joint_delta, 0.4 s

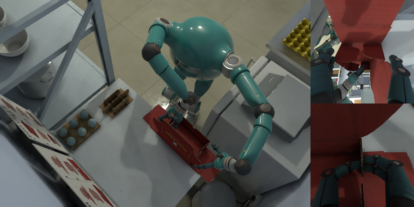R joints 153 18 -111 91 -99 77 28, 562 82 25, 67 -21 -71, -25 -97 5, 0, tips 0 -8 129, 12 7 129, -12 6 131. L joints 120 82 -90 57 -36 93 -11, 585 347 71, -8 -63 -77, 97 -22 8, 126, tips 0 75 146, 12 -74 147, -12 -74 147. Torso joints 329. Base. Camera 1053 287 1376, -40 -21 -89, -53 84 4

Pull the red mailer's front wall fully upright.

R496496499495503498493500t500516488i500485492m500482484 L497497500498501498501499t500509495i500491496m500491496 B500500500
